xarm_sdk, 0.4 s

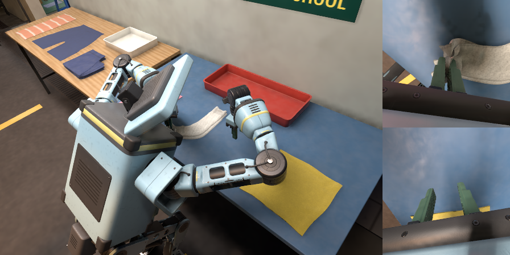R 478 -242 114, 1 -1 -100, 100 0 1, 40. L 356 98 47, 0 0 -100, 64 -77 0, 6. Base. Camera -167 -715 945, 45 56 -70, 70 -71 -11
right.set_servo_cartesian([478.0, -242.4, 114.3, 179.4, 0.4, 90.3])
right.set_gripper_position(311)
left.set_servo_cartesian([355.7, 97.9, 46.8, -179.7, 0.1, 39.5])
left.set_gripper_position(49)
base.move(0.0, 0.0, 0.0)

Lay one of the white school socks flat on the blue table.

right.set_servo_cartesian([478.0, -242.5, 114.4, 179.4, 0.4, 90.3])
left.set_servo_cartesian([421.9, 60.6, 95.1, -179.6, 0.2, 52.3])
left.set_gripper_position(45)
base.move(-0.1, 0.0, 0.0)
